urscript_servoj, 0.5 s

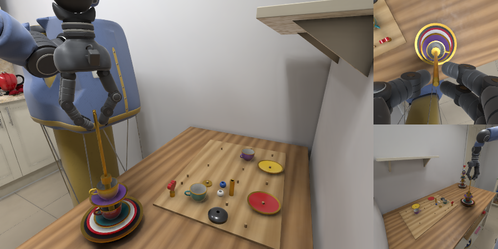R joints 150 57 -133 135 -77 28 -88, 521 -349 324, 0 0 -100, -37 -93 0, 14, tips 0 -19 177, 15 18 178, -15 17 178. Torso joints 663. Base. Camera 954 -623 475, -50 79 -35, 85 53 -1
servoj([2.6130, 0.9882, -2.3134, 2.3555, -1.3452, 0.4880, -1.5426])
rq_move(232)
set_thumb([0.000, -0.019, 0.177])
set_index([0.015, 0.018, 0.178])
set_middle([-0.015, 0.017, 0.178])
set_torso([0.663])
set_base([0.000, 0.000, 0.0000])

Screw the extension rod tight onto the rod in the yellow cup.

servoj([2.6267, 0.9956, -2.3331, 2.3506, -1.3454, 0.4836, -2.4991])
set_middle([-0.015, 0.018, 0.178])
set_base([0.000, 0.000, -0.0001])
